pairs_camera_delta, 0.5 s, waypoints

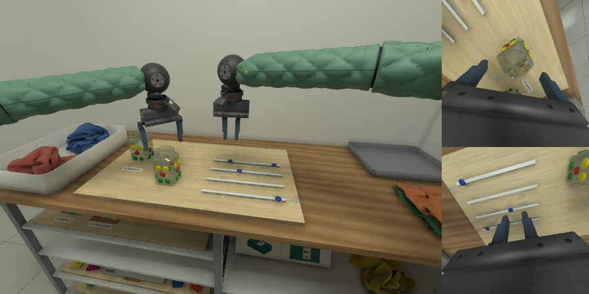R 34 -37 677, 0 89 45, -98 -8 16, 27. L -196 -17 684, 0 89 45, -82 26 -51, 110. Camera 1264, 0 -89 -45

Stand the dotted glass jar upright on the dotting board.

R: position x=+0 y=+0 z=+0 | L: position x=-1 y=-55 z=-28 rotation rx=-0.1 ry=-0.1 rz=+0.0
